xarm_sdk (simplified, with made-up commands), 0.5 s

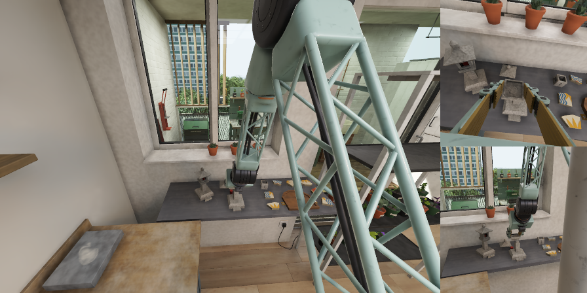R 777 94 170, 69 0 -72, -1 -100 -1, 57. Camera 72 205 751, 90 -4 -43, -4 -100 0
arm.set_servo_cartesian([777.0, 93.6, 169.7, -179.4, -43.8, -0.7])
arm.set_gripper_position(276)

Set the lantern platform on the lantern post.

arm.set_servo_cartesian([782.5, 74.2, 159.3, -179.9, -44.3, 0.9])
arm.set_gripper_position(219)
